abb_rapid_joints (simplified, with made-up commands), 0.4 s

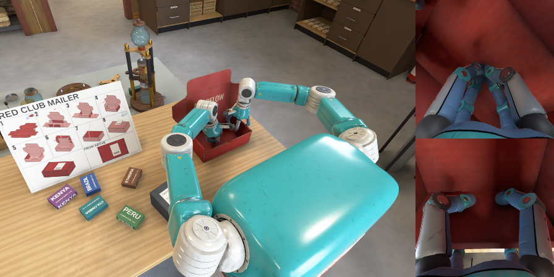R joints 66 51 -62 87 -100 86 -86, 518 -248 32, 1 4 -100, 69 -73 -3, 33, tips 0 -25 122, 27 0 122, 0 21 120, -22 0 120. L joints 86 1 -77 43 -85 65 -127, 510 -123 16, 0 -32 -95, -100 3 -1, 0, tips 0 4 123, 6 0 124, 0 -5 123, -6 0 122. Torso joints 393. Base. Camera -119 420 861, 55 -43 -71, -55 -83 8
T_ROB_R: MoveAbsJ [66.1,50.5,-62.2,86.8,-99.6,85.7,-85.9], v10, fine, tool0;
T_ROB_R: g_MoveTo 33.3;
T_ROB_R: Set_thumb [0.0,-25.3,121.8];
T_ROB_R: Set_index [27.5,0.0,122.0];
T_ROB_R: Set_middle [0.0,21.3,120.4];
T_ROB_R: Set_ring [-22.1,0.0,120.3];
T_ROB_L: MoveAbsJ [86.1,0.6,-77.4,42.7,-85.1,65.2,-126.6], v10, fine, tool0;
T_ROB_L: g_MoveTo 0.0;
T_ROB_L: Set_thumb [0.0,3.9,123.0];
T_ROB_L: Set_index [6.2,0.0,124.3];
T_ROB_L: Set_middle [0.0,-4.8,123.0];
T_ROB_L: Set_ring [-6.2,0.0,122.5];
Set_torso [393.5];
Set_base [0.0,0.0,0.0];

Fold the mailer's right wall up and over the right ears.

T_ROB_R: MoveAbsJ [66.1,50.6,-62.2,86.6,-99.7,85.9,-86.0], v10, fine, tool0;
T_ROB_R: g_MoveTo 17.4;
T_ROB_R: Set_thumb [0.0,-13.4,117.4];
T_ROB_R: Set_index [6.2,0.0,113.6];
T_ROB_R: Set_middle [0.0,8.5,114.9];
T_ROB_R: Set_ring [-9.2,0.0,114.8];
T_ROB_L: MoveAbsJ [86.7,1.0,-77.4,43.5,-84.9,66.1,-125.8], v20, fine, tool0;
T_ROB_L: Set_thumb [0.0,-19.3,105.3];
T_ROB_L: Set_index [-28.0,0.0,94.3];
T_ROB_L: Set_middle [0.0,27.7,95.3];
T_ROB_L: Set_ring [23.0,0.0,97.5];
